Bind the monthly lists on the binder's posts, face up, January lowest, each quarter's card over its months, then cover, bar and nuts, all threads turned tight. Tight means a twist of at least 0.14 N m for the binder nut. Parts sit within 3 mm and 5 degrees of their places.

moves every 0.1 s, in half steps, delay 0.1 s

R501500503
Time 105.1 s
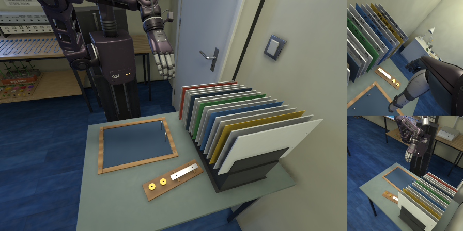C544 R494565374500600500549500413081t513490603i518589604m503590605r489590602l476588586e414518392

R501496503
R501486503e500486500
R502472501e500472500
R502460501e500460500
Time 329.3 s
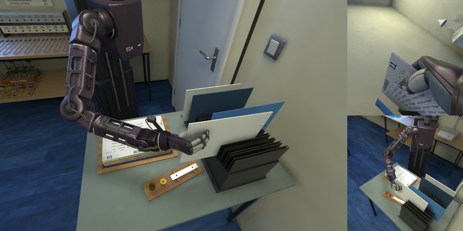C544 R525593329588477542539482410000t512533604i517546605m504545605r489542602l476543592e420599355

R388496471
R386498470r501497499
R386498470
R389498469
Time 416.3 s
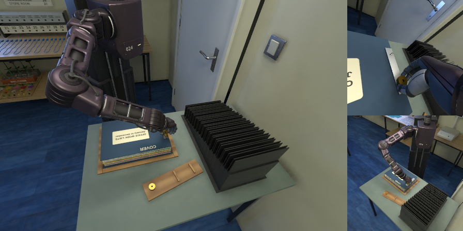C544 R497644370500600500559500581018t513526604i518558605m504555605r489552602l476553592e432564339

R499498502500524500500t502518493m500494498
R501498503500526500500i499487497
R501498503500526500500t504518493
R501498503500524500500
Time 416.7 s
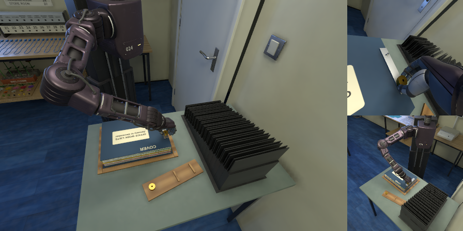C544 R497644370500600500572500570017t511527604i518557605m503555605r489551602l477552592e430562339

R501500503499524502500t505519493i500487496m500494498e501488498
R501500503497524501500t506522491i500486495m500493497e496494498
R501498503500526500500t507524490i499485495
R501498503500526500500t508525489
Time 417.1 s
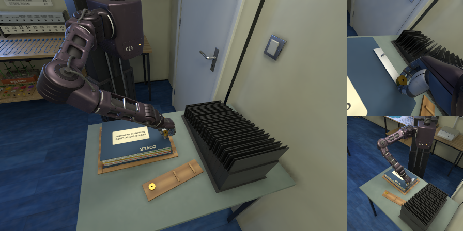C544 R497644370500600499582501557016t510527604i519557605m503554605r489551602l477552592e430560338

R501498503500526500500t509525489
R501498503500524500500t510525489
R501498503500518500500
R501498503500512500500
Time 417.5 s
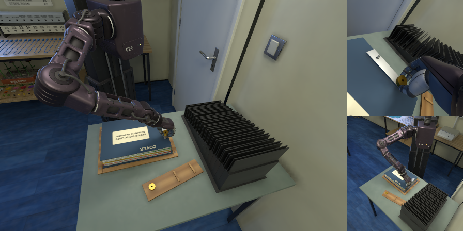C544 R497644370500600500591500542015t508528603i519557605m503554605r489551602l477552592e426562339

R501498503500510500500t512525489i498485495
R500498504500510500500
R500498504498510499500
R500498504498510499500t514525489i498484495m501495499
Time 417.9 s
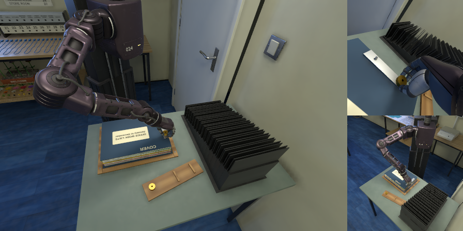C544 R497644370500600500593500536015t508528603i519557605m503553604r489551602l477552592e424565339

R500498504500508500500
R500498504500508500500
R500498504500510500500
R501498503500500500500t516526488i498484494
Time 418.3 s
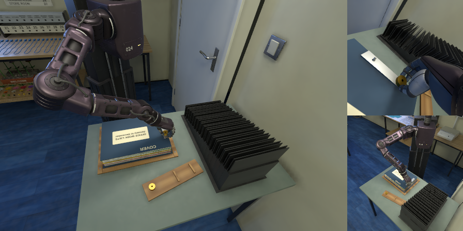C544 R497644370500600500595500531015t508527603i519557605m503553605r489551602l477552592e422567339

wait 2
R500498504
hold
Rt513522491i497485495m500497499
Rt506510497i498494498m500499499
Rt500499500i500501500m500501500r500501500l500501500
R500496504t500497500i501503500m500503500r500503500l500503500
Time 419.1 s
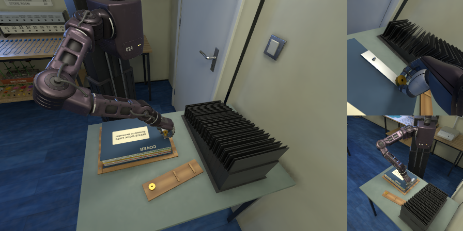C544 R497644370500600500595500532015t509527604i519557605m503552605r489551602l477552592e422567339

Rt501496500i501504500m500505500r500505500l500505500
R498494504t503489500i500510500m500511500r500510500l500513500
R499494502t504488500i499506500m500510500r500510500
R498480490500502500500t503491500i498502500m500506500r500509500
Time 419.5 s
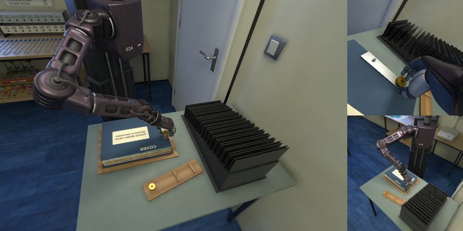C544 R497644370500600500595500532026t509521604i520562605m503558605r489556602l477558592e422567339

R494462478500506500500t502497500i498498500
R490458452500512500500t501501500
R486466426499518502500
R483478403499526502500
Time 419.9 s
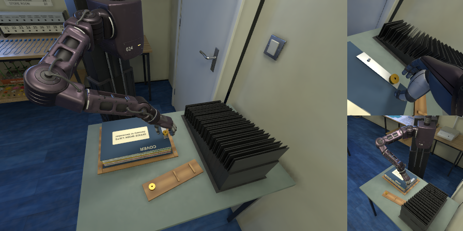C544 R496638365500600500596500528038t513513604i518564605m503564605r489565602l477566592e418562338

R481486394500532500500
R479492388500538500500
R478498390500540500500
R481508398498536499500e491494500
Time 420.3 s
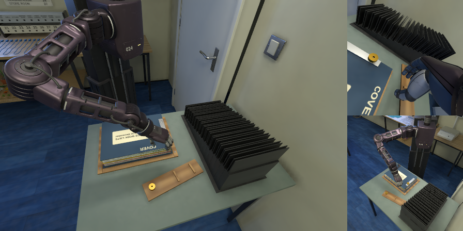C544 R492634344500600500600500506037t513514604i518564605m503564605r489565602l477566592e411558339

R483518408498530499500
R488530423497524501500
R488546438499518502500
R489554450500512500500
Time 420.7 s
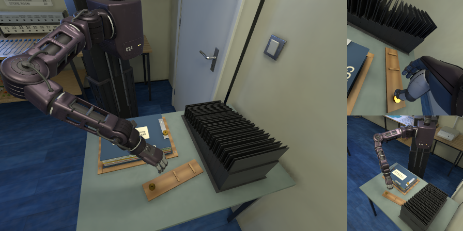C544 R488638324500600500599500484037t513514604i518564605m503564605r489565602l477566592e410558339

R491556455498510499500
R494538469498508499500
R497516488
hold
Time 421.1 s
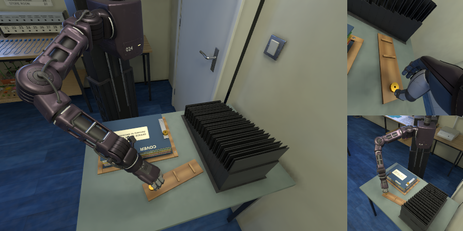C544 R486648315500600500597500476037t513514604i518564605m503564605r489565602l477566592e415563339

hold
hold
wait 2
R503498503
hold
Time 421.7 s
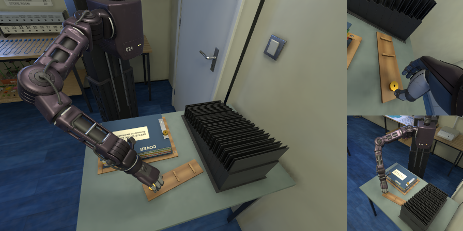C544 R486649315500600500597500476037t513514604i518564605m503564605r489565602l477566592e415564339

R501498503
hold
hold
R499518502
R499538502
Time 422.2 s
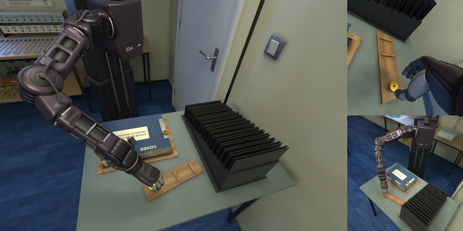C544 R486649314500600500597500476037t513514604i518564605m503564605r489565602l477566592e415564339

R500544504
R501538503
R499530502
R498524504
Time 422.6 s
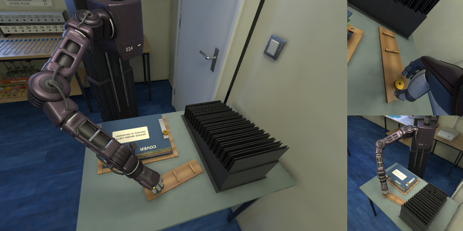C544 R486656314500600500597500476037t513514604i518564605m503564605r489565602l477566592e418569340

hold
hold
R501498503
hold
hold
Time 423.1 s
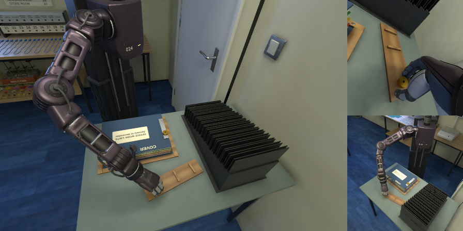C544 R486660315500600500597500476037t513514604i518564605m503564605r489565602l477566592e418572341

Rt500504500i500495500m500496500r500495500l500495500
hold
Ri500495500m500496500r500494500l500495500
Rt500503500i500495500m500496500r500494500l500495500
Ri500495500m500496500r500494500l500495500
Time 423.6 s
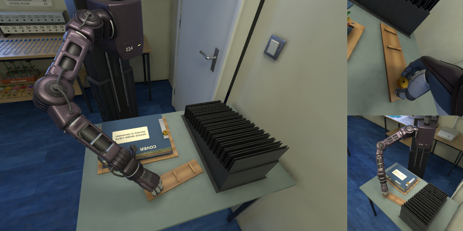C544 R486660315500600500597500476029t513518604i518559605m503561605r489560602l477561592e419572341

Rt500503501i500495500m500496501r500494500l500495500
Rt500503501i500495500m500496501r500494500l500495500
Rt500504500i500495500m500495500r500494500l500495500
Ri500499500m500494500r500494500l500495500
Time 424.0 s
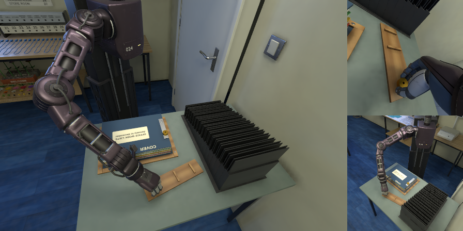C544 R486660315500600500597500476022t513520605i518554605m503556606r489553603l477555592e419572341

Rt500502500i500499500m500499500l500495500
Rt500509498i500496499m500498499r500498500
Rt501515496i500492498m500497498
hold
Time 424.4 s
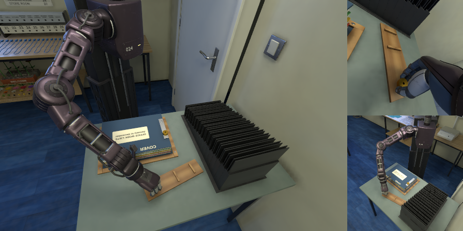C544 R486660315500600500597500476019t513521605i518552606m503554606r489547603l477549592e418572341

Rt500514496i499492497m501494498r500499500l500499500
R501484507500498500500
R502456516500494500500i499491497
R502430531499488502500t501514496e480442487
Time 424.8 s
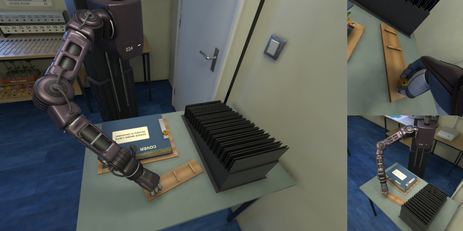C544 R486659315500600500597500476017t513523604i518552605m503554606r489546603l477548592e418572341

R504418550500480500500t501515496m500493497e467438490
R505416568500472500500t502517495i499490497e463452495
R506422581500466500500t502518495m500492497e466462498
R507436588502464501500
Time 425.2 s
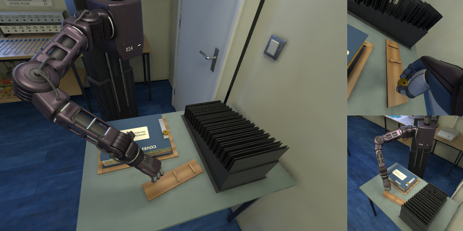C544 R487644323500600499599500489017t513523604i518551605m503554606r489546603l477548592e412561339

R509456595502462501500i499489496
R509474600500460500500
R507486604500460500500
R508494606502460501500
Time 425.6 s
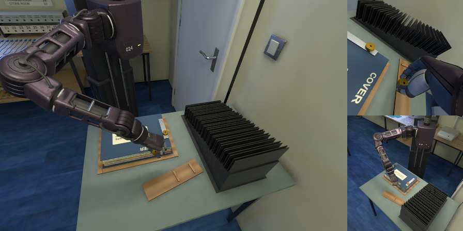C544 R488634341500600499599500515016t513524605i517551606m503554606r489546603l477548592e409556339

R508496606502458501500
R508496602500458500500
R508496602500460500500e543500497
R507500599502462501500
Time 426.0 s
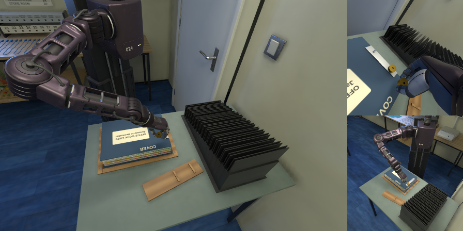C544 R490633362500600499590500543016t513524605i517551606m503554606r489546603l477548592e413558338

R507502595502464501500
R507508588500466500500t500517494
R508512582500470500500
R505510563500478500500
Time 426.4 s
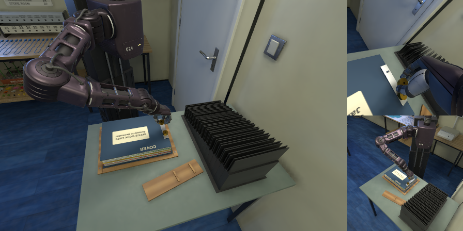C544 R492634381500600499576500565016t513524605i517551606m503554606r489546603l477548592e424559338

R501504533
R500500511
hold
R500500500502500501500
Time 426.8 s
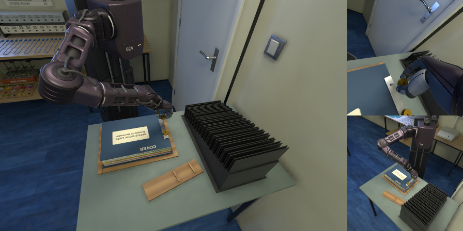C544 R492635389500600499569501572016t513524604i517551605m503554606r489546603l477548592e429561339

hold
hold
R497506507501500498500
R494514513502500496500
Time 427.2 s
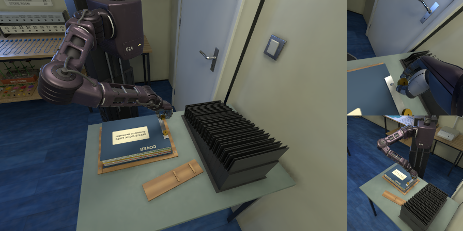C544 R492635389499600500569500572016t513524604i517551605m503554606r489546603l477548592e429561339

R492520514502500496500
R493518510
R497516507501500498500
R498514504
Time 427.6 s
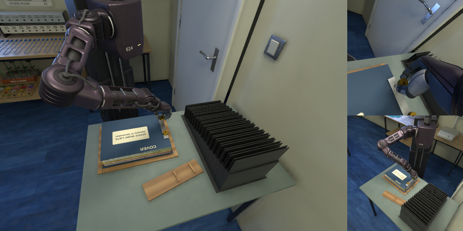C544 R491639391502600501569498572016t513524604i517551605m503554606r489546603l477548592e428564339

hold
hold
R500500504
hold
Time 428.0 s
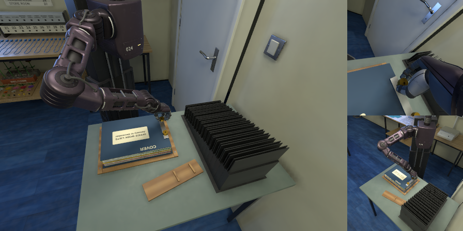C544 R491641391502600502569497572016t513524604i517551605m503554606r489546603l477548592e428565339

hold
R502502501
R500504500
R499508502
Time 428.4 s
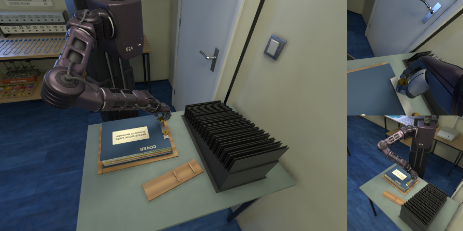C544 R491641391502600502569497572016t513524604i517551605m503554606r489546603l477548592e428565339

R499508502
R501508503
R501508503498500499500
R501506503
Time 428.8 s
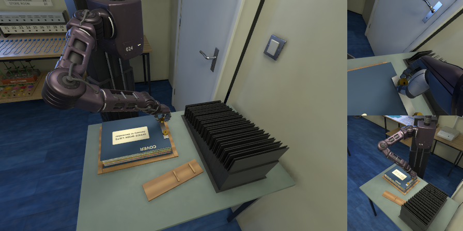C544 R491643391502600502569497572016t513524604i517551605m503554606r489546603l477548592e429566339

hold
hold
R500500500498500504500t500509498i500495498m501496498
R498498499498500506500t500501500i500499500m500499500
R497500501t500498500i500502500m500502500r500502500l500502500
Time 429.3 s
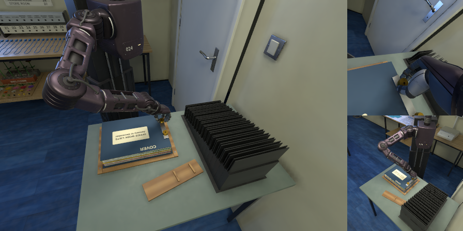C544 R491643391502600501569498572017t513523604i517551605m503554606r489546603l477548592e429567340

R491500505t500496500i500503500m500504500r500505500l500505500
R468500514t500493499i500508499m500507499r500513500l500511500
R452498521t500496500i500508499r500511500l500510500
R471500501i500505500m501503499r500507499l500509500
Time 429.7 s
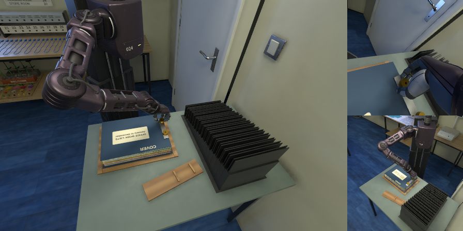C544 R489643392501600500569500572026t513520604i518556605m503560606r489553603l477553592e427567340

R507500473m501500499r502501498l500506500e512478497
R540500458m500499500r502496498
R556500461m500496500r501494498
R550500491m499491499
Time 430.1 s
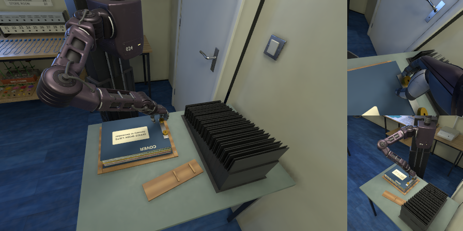C544 R488643389500600500569500573035t513517604i518562606m504568606r490564602l477563592e428564339

R531500524i499494499m500496499r500498500
R497498547i500498500m500499500
R469498547m500501500
R452498536t502503500
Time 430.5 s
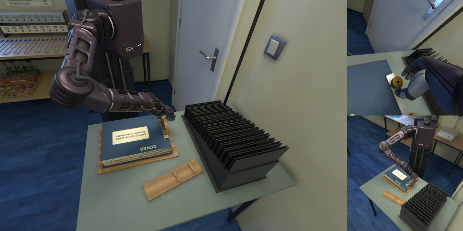C544 R494644391500600500569500572032t510515604i518560605m503560605r490561602l477563592e434565340

R451498522t503507500
R467500510t501503500
Rt500501500
hold
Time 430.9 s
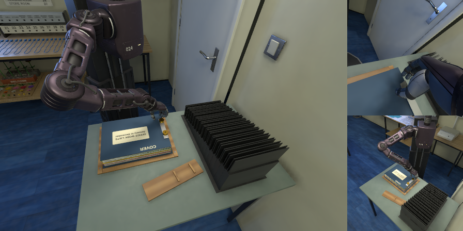C544 R486643396500600500569500572029t513519605i518560606m503561605r490561602l477563592e426568340

R501500503
hold
R495500502t500502499i500498499r500496500l500496500
R486500503t501508499i500495499m500498500
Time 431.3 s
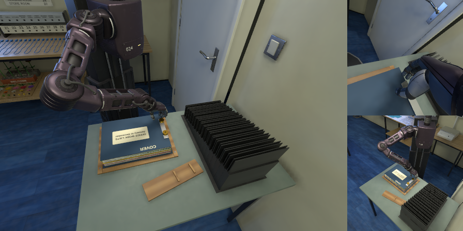C544 R485643396500600500569500572029t512518605i518560606m503561605r490561602l477563592e426568340

R495500491t500502500i500498500m500500501
R521500468t501507499i500496500m500498500
R548500451t499499500i500500501m500497500r500501500
R563500440t500505499i500498499m500498499r499499500e551462498
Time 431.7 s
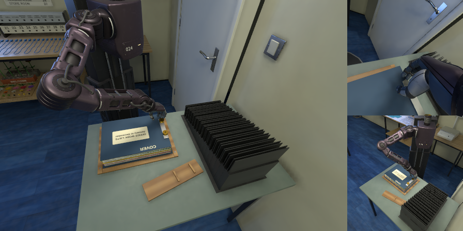C544 R485643394500600501569499573023t513523604i518557605m503560605r491560602l477559592e426567339

R554502460t500510497i500495498m500494498l500495500e548472501
R535500494t501514496i499488497m500494498r500498500
R501500533i499490498l500499500
R466500553t499489503i500504501m500501501r500498500l500503500
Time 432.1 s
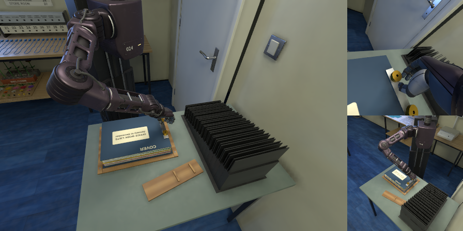C544 R495644387500600500569500572009t513533601i518552604m504556604r490559602l477556592e435562339

R445498552t502486504i500507502
R430500540t505485504i500507502
R450504515t513493503i500502501
R501502477t507500501
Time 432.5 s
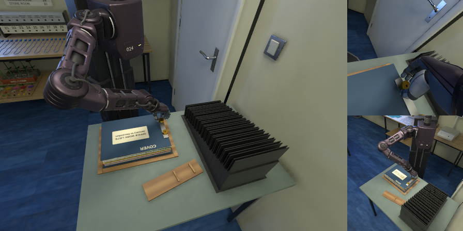C544 R487643395500600500569500572024t507520604i518557605m504557605r490558602l477558592e428566339

R541502450t504502500
R560502441t502504500r499493499e542470499
R555502459m499494499r500494499e534488502
R535500495r500499500
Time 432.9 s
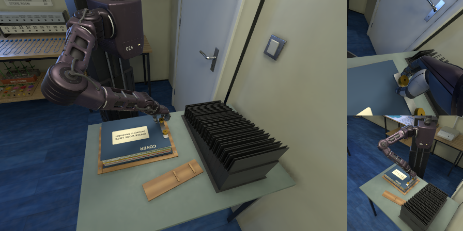C544 R491644389500600500569500573028t513520605i519562606m504560606r490558602l477558592e432562339

R502498531
R469498552
R448498549
R438498536t503503499
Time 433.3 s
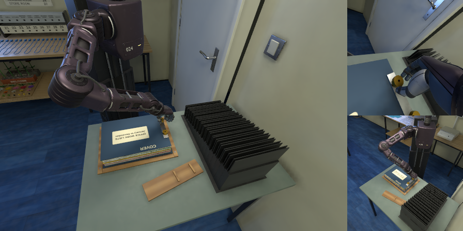C544 R492644391500600500569500572025t510519605i518557606m503556605r490557602l477558592e433565340

R460500507
R503502473
R541502450r500497499
R562502442
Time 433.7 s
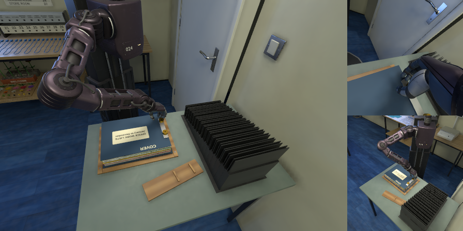C544 R485644394500600500569500573022t513522604i518557606m503556605r490563603l477558592e427566339

R555500459r500495498e538486503
R535500494i499495499m500496499r500499500e524508506
R500500530
R469498552m500500499
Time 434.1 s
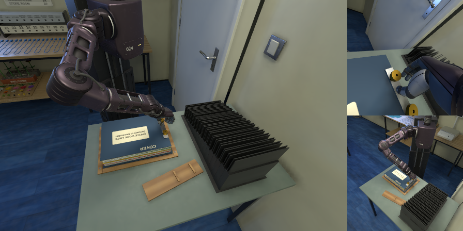C544 R495644387500600500569500572022t513523604i518557606m503557605r490556602l477558592e434563340

R448498549m500501500
R438498536t504503500m500501500
R462500507
R505500474
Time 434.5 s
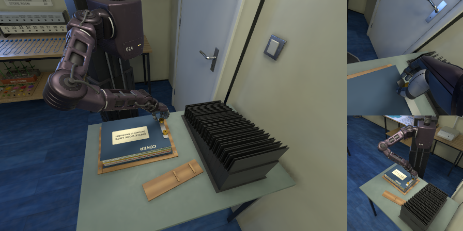C544 R486644395500600500569500572023t512521604i518557605m503557605r490557602l477558592e427568340

R541502450
R561502439
R556502457m499495499r500495499e548472501
R535500494m500496499r500499500
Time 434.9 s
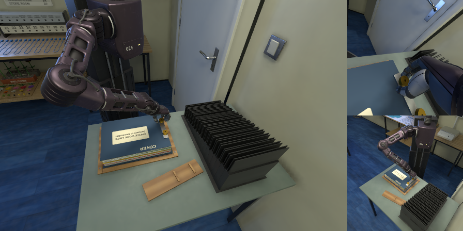C544 R491644389500600501569500573026t513522604i518562606m504560606r490558602l477558592e431563339

R502500531
R468498554
R448498549
R438498536
